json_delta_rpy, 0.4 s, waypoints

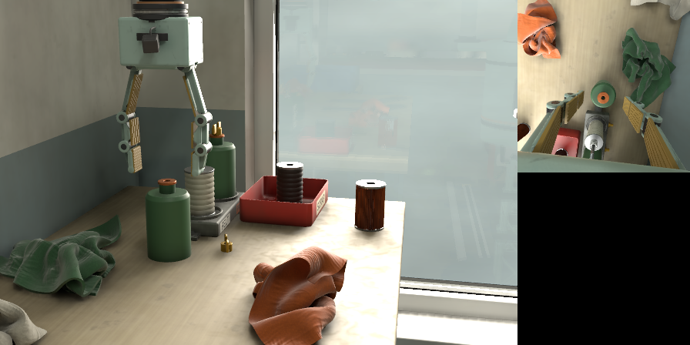R 162 787 170, 0 0 -100, 1 100 0, 100. Base. Camera -934 375 436, 95 22 -24, 22 -98 0

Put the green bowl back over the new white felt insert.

{"arm": {"position": {"x": -0.2, "y": -0.1, "z": -68.7}, "rotation": {"roll": 0.0, "pitch": 0.1, "yaw": 0.0}}, "base": {"forward": -0.1, "left": 0.0, "turn_left": 0.0}}
